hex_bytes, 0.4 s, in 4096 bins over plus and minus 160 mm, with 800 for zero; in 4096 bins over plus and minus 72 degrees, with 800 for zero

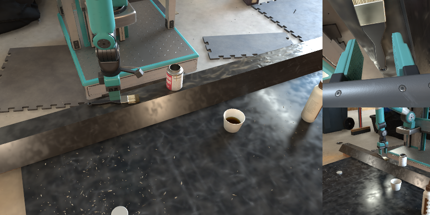R -179 758 813, 0 100 0, 17 0 -99, 44. Camera 957, 0 72 69, 100 0 0

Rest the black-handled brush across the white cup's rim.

6427EC90F8007FD80E883
